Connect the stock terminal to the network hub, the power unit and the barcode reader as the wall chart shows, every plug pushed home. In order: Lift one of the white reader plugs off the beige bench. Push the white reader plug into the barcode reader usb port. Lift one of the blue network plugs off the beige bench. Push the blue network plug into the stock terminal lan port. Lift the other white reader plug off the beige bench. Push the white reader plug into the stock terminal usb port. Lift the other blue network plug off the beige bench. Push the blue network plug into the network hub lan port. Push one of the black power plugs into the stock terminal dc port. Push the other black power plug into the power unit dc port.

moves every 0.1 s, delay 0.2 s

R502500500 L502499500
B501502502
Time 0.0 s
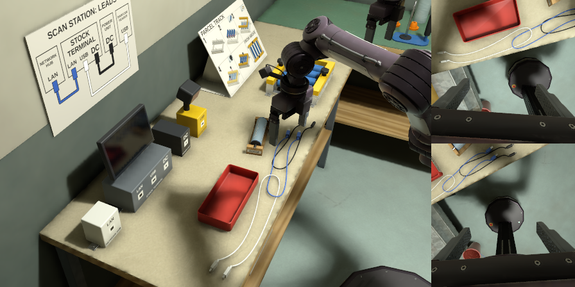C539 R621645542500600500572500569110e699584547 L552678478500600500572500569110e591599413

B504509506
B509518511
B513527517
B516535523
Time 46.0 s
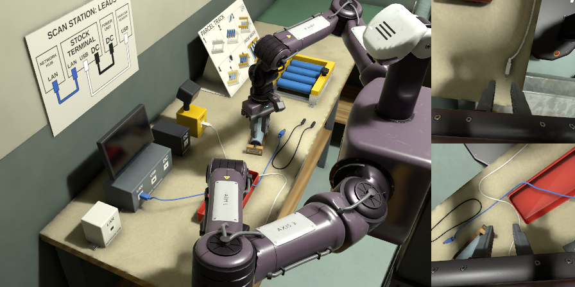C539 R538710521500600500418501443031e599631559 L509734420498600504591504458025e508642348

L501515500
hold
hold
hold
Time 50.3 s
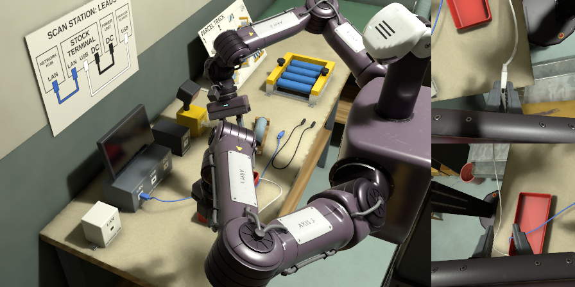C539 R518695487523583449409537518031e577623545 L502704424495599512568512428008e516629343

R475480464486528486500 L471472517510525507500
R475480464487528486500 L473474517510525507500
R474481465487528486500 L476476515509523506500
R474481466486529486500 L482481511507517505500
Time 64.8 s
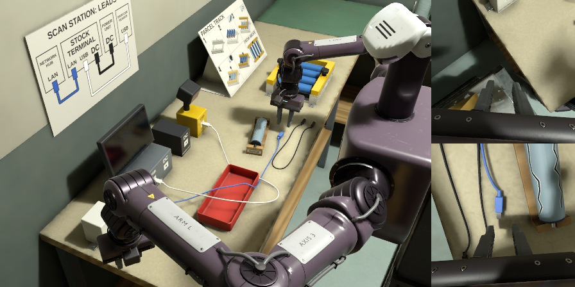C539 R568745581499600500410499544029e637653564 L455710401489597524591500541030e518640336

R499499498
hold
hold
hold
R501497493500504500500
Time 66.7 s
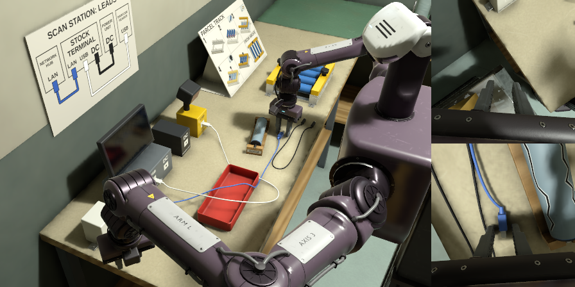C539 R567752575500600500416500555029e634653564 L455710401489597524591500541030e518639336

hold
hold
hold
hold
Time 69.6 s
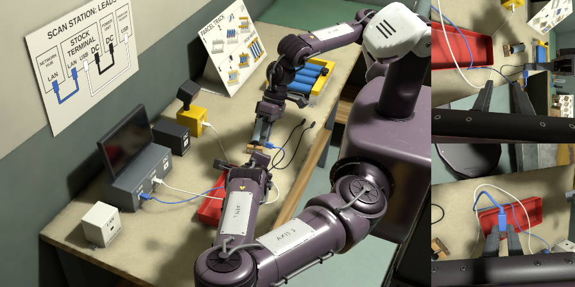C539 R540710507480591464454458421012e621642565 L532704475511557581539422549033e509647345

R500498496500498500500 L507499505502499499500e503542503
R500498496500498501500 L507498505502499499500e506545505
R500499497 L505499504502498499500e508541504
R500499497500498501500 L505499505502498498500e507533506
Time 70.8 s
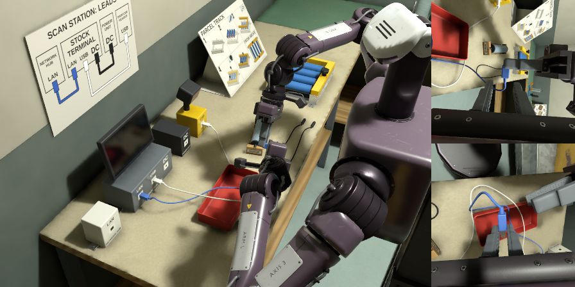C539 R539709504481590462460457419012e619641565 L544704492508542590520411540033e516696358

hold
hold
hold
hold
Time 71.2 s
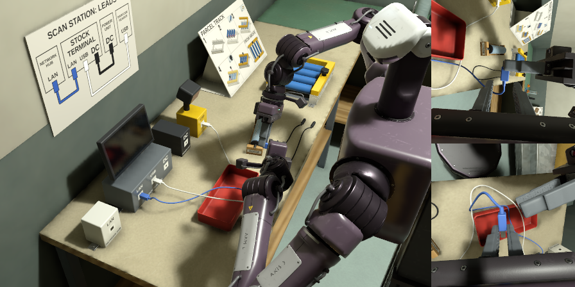C539 R539709504481590462460457419012e619641565 L545705494506540591518410539033e517700361

hold
L500499499
L499499498
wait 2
L501500500
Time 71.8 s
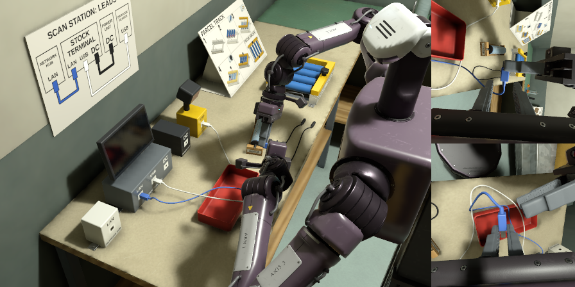C539 R539709504481590462460457419012e619641565 L544705494507540591518410539033e517700360

L501502506
L501503513501501501500
L502504515
L502505514
L502505512
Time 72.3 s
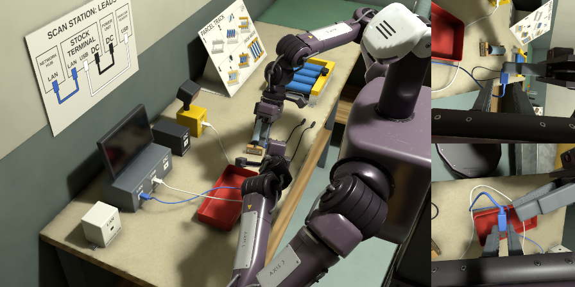C539 R539709504481590462460457419012e619641565 L544706497507540591519409538033e517702363

L502504510
L501502505
hold
hold
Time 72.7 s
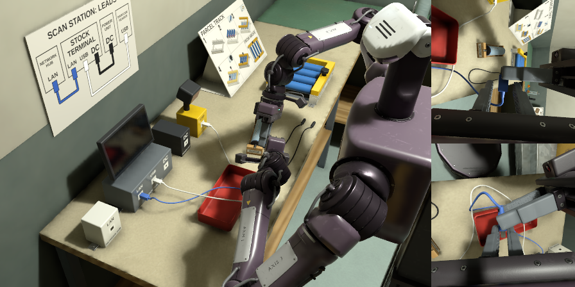C539 R539709504481590462460457419012e619641565 L545709503507540592520409538033e518705369

L501499498500500500467
hold
hold
hold
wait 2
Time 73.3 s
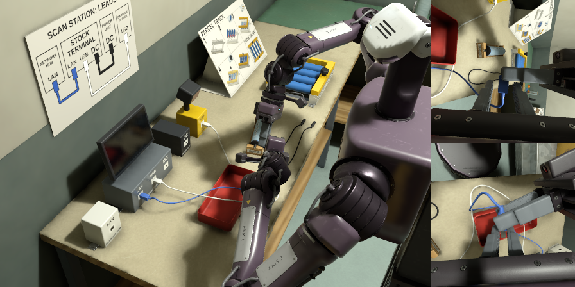C539 R539709504481590462460457419012e619641565 L545709504507540591519410538029e518705370

hold
hold
R501499499500500500516
hold
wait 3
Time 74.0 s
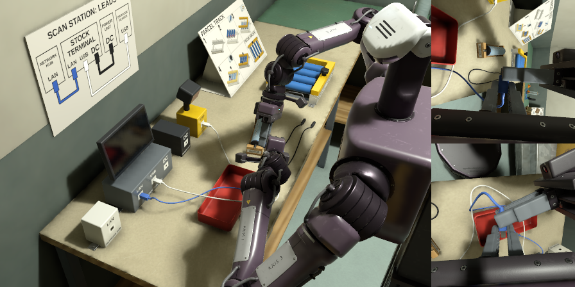C539 R539709504481590461460457419012e619641565 L545709504507540591519410538015e518705370

hold
R501493501500501500500
R504481506500504500500
R505473511498509499500 L494501495498500501500
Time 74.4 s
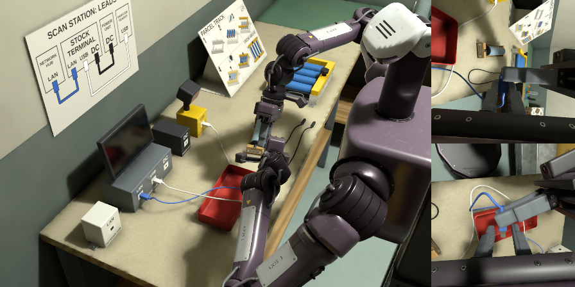C539 R539709504481590461460457419028e619641565 L545709504507540591519410538015e518705370

R506473514497515497500 L482503488494500503500
R503478514496521496500 L470505481490500505500
R501487511495525496500 L459507475488500506500e482472489
R499494510494527495500 L454509472486500506500e482469488
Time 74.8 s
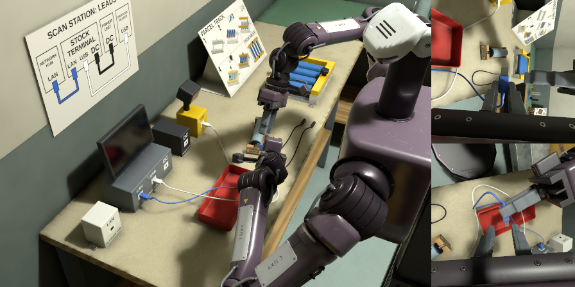C539 R541699509477590462448456427028e625641564 L541709501506544590521412541015e516703369

R498497509494527495500 L453509471485500507500
R498499509495527496500 L454508471486499507500
R499500509495527496500 L454508471486499507500
R500501509495528496500 L453508471485500507500
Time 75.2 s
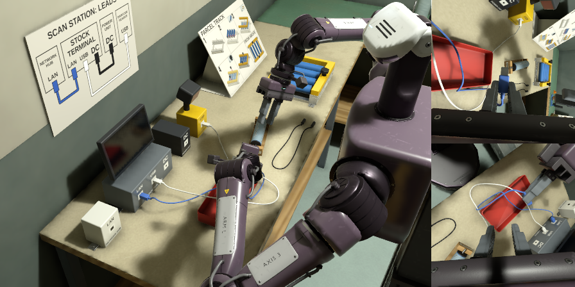C539 R540695515469588465421455458028e632643564 L522713490501561579529424558015e509690364

R499501509495528495500 L453507471485500507500
R498502509494528495503 L453507470486500507500
R498503509494529495500 L453508470486500507500
R499504509494531495500 L454508470485500507500e491480502
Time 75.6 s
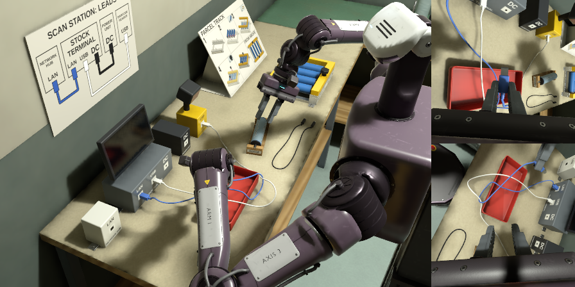C539 R540696519461588473409459498028e635645564 L501717477493577564536442573015e505682361

R499503510494532495500e498496500 L454507471485500507500e489470503
R499503510494532495500 L453506470486499508500e490466503
R499503510494531495500 L453505470486499508500e492469504
R500504510493532495500 L454506470486500507500e492468509
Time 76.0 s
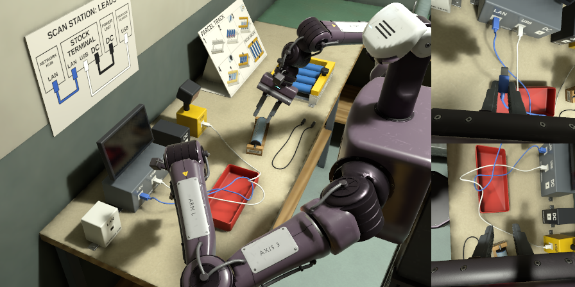C539 R539698524458589483416469544031e635645563 L480721465485588546541463583015e502672361

R500504510493532495500 L454506470486500507500e493473511
R501504511494532495500 L457510474487499507500e494482512
R501503510494532495500 L463518480489500506500e494491517
R501504510494532495500e484492501 L471525488493500504500
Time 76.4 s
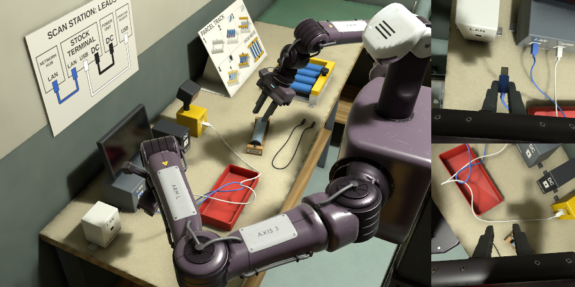C539 R538699529460591495445481582031e632643564 L458724451475593526544487589015e499659363

R500503510493532495500e483483498 L482530496497500502500
R500503508494530495500e486478498 L490531502
R502503507495527496500e487480496 L493530503500500501500e499519511
R502502506495522497500e491484496 L496521503
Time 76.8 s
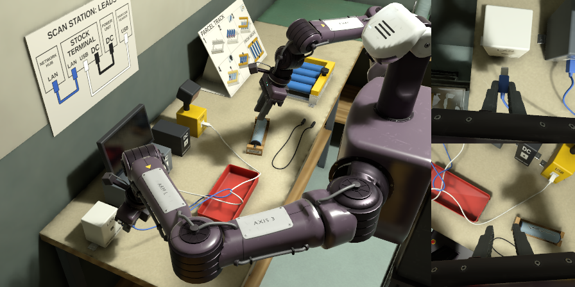C539 R538701534467594504490493599031e626639564 L445734446470594515544500590015e497657369

R501501505496517497500e491488497 L500510501
R502501503498510498500e492493498
R502500501500504499500 L501498499
R501499499500501500500
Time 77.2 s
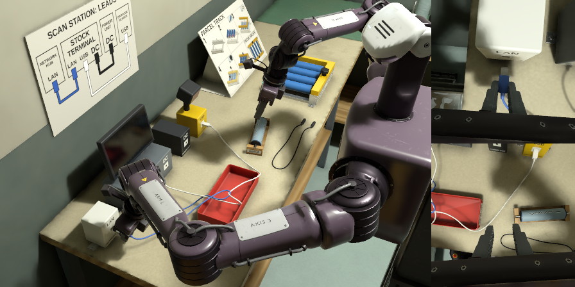C539 R538703537474596507524500597031e622632562 L442744447469594515544500590015e497663372

hold
hold
hold
L499499501
L497499502
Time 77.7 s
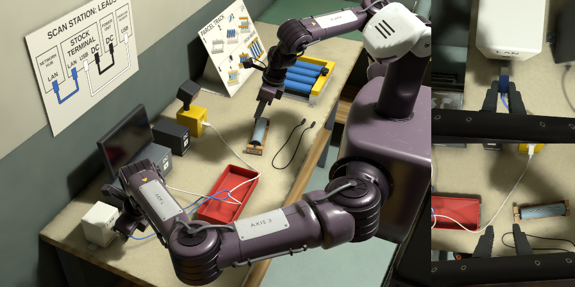C539 R538703537475597507528500596031e622631562 L442744447469594515544500590015e497663371

L496499502
L497500502
L497500502
L497499501
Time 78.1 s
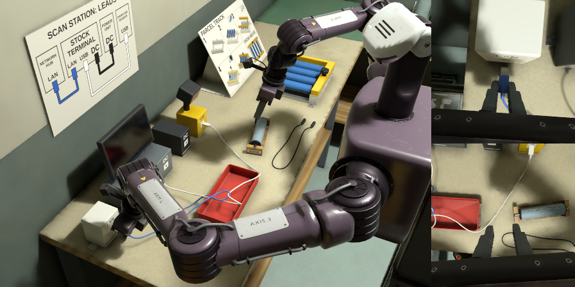C539 R538703537475597507528500596031e622631562 L441744448469594515544500590015e496663373

L496499501
L496499502
L497499502
L497499502
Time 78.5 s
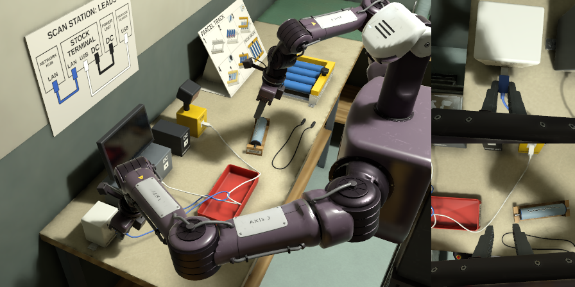C539 R538703537475597507528500596031e622631562 L439744449469594515544500590015e496663375

L496499501
L495499502
L494499503
L494499503
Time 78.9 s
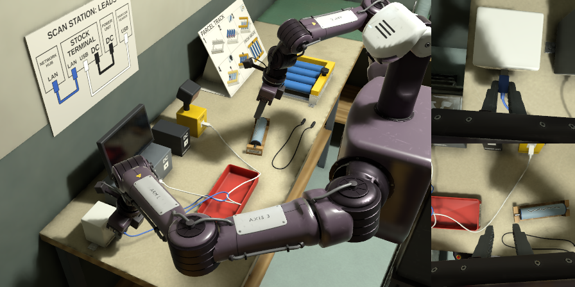C539 R538703537475597507528500596031e622631562 L438744449470594515544500590015e496663376

L493499503
L491499504
L490499504
L488500505
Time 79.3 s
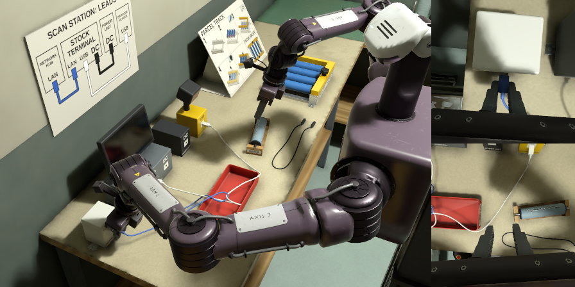C539 R538703537475597507528500596031e622631562 L437744450470594514544500590015e495663378

L489499505
L499500500501500501500
hold
hold
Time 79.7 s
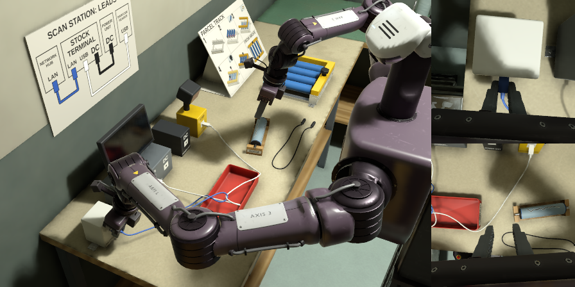C539 R539703537475597507528500596031e621631562 L436744450471595514544500590015e495663380

hold
hold
hold
L501500499500500500500
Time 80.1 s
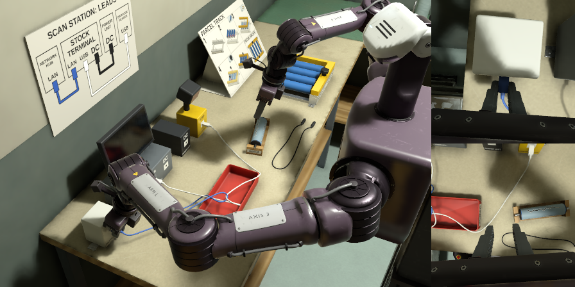C539 R538703537475597507528500596031e622631562 L436744450470594515544500590015e495663379

hold
hold
hold
L501499499
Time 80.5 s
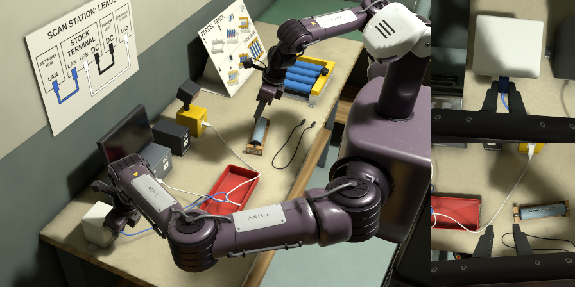C539 R538703537475597507528500596031e622631562 L436744450470594515544500590015e495663379

hold
hold
hold
L501499499500500500517
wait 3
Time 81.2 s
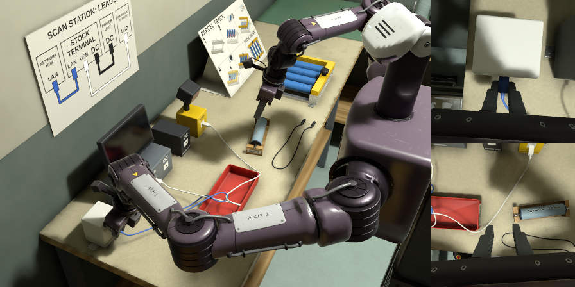C539 R538703537475597507528500596031e622631562 L436744450470594515544500590015e495663379

L502498499
L504489499500500501500
L506476497500502501500
L512465496500504500500
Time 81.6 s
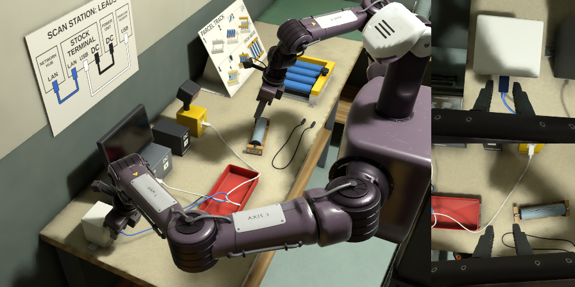C539 R538703537475597507528500596031e622631562 L436743450470594515544500590032e495663378

L520458498500507500500
L530465506499512500500
L540477516499516500500e500487497
L545489523499519499500e498486503
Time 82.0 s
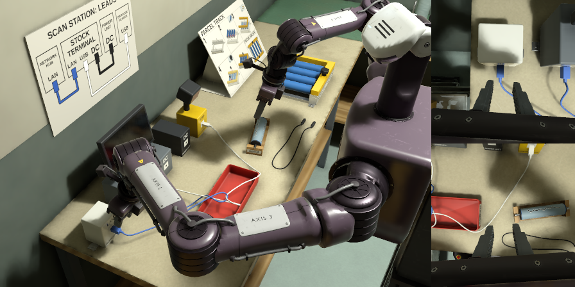C539 R538703537475597507528500596031e622631562 L444726450471594518554501584032e496657372

L546497526499520499500e498491508
L547500526499521499500
L548500526499521500500
L548500526499521500500
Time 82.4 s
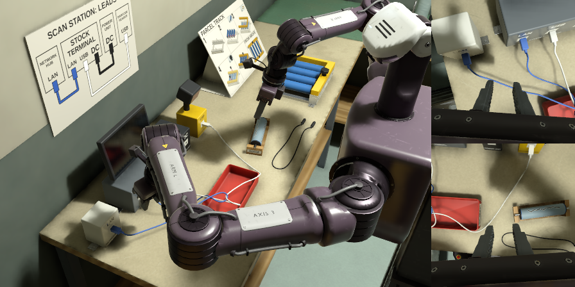C539 R538703537475597507528500596031e622631562 L462724460477595523574502567032e496653372

L547500526499521499500e497495521
L547499525498520499500e497488522
L547499525499520500500e498489526
L547500525499521500500
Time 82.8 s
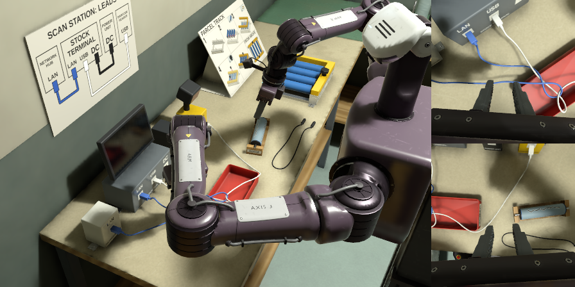C539 R538703537475597507528500596031e622631562 L483724472486595527592502540032e495652379

L547500525499521499500
L547499525499520499500
L547499524499520500500
L547499524499521500500
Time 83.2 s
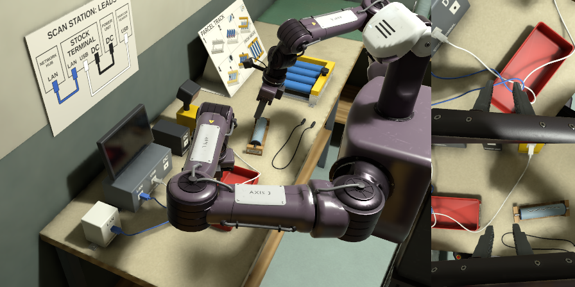C539 R538703537475597507528500596031e622631562 L503724484495596528600502509032e494649390

L547499524499521499500
L546499524499520499500e509492537
L546499523499520500500e512483537
L539499519500517500500e513486532
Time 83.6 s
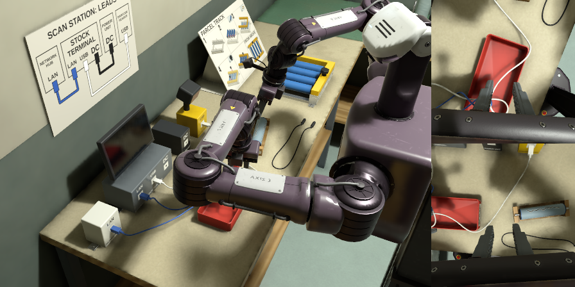C539 R538703537475597507528500596031e622631562 L524724495504596526597502477032e496649406

L531500515500514500500
L518499508500508500500
L507499502500503499500
hold
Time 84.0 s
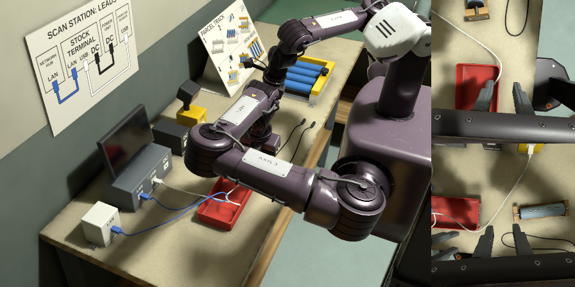C539 R538703537475597507528500596031e622631562 L540724504510597523589502454032e501644421

hold
hold
B500497500
B500491500
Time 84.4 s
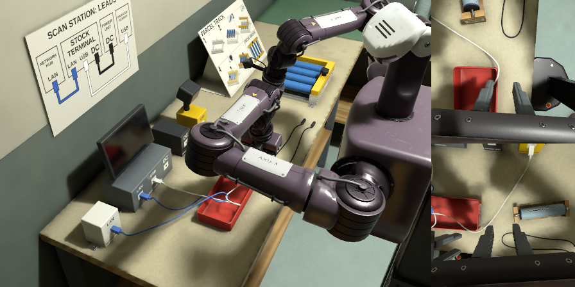C539 R538703537475597507528500596031e621631562 L540724504511597523588501453032e502644422

B500483500
B500475500
B499468500
B499462500
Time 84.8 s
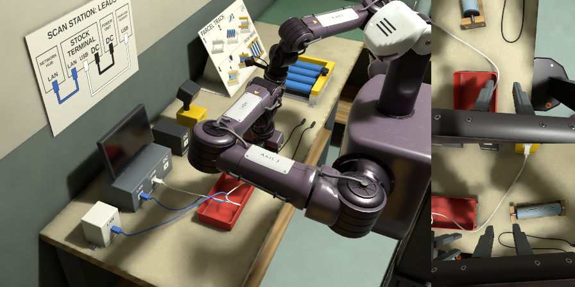C539 R540703541475597508528500596031e623631566 L542724508511596524588501453032e504644425

B499457500
B499452501
B499448501
B499446501
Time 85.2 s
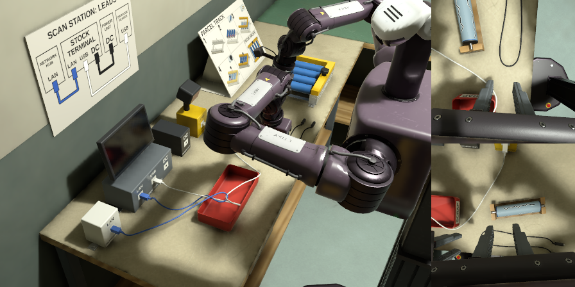C539 R548703557475597507528500596031e631631580 L551724524511597523588501453032e511644440

B499444500
B499443500
B499443501
B499444501
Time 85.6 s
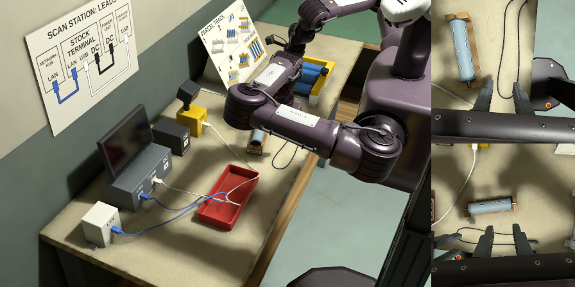C539 R559703579475597507528500596031e642631602 L562724546511597523589501454032e522644461

B499446500
B499450500
B499454501
L500499497 B499459501
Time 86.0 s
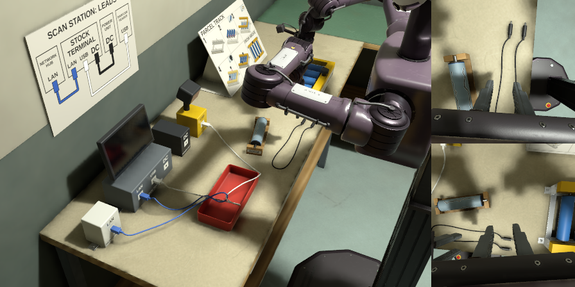C539 R571703601475597507528500596031e653631624 L573724568511597523589501454032e533644483

B499464500
B499471500
B500478500
B500486500
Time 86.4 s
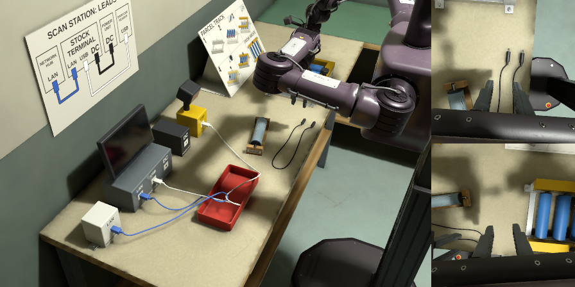C539 R578703616475597507527500596031e661631640 L581724583511597523589501454032e542644499

B500493500
hold
hold
hold
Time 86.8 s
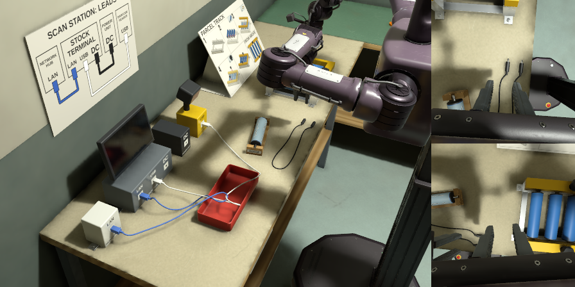C539 R581703621475597507527500596031e664631647 L583724588511597523589501454032e545644505

hold
hold
hold
hold
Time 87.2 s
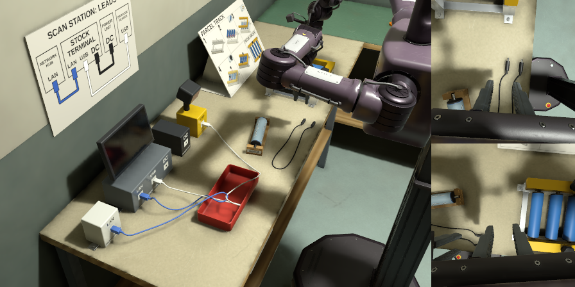C539 R581703621475597507527500596031e664631647 L583724588511597523589501454032e545644505

hold
L503508500500500500495
L505518502
L506523503500501500500
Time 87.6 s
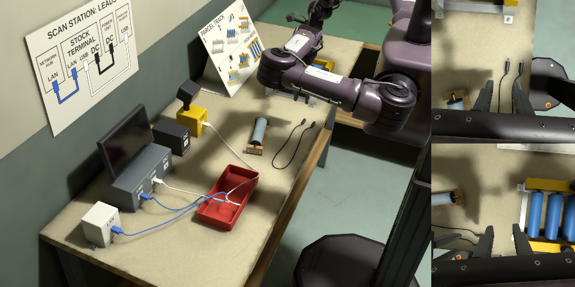C539 R581703621475597507527500596031e664631647 L583724588511597524589501454032e545644506

L506523503
L506523503
L506524502
L505523503500501499500
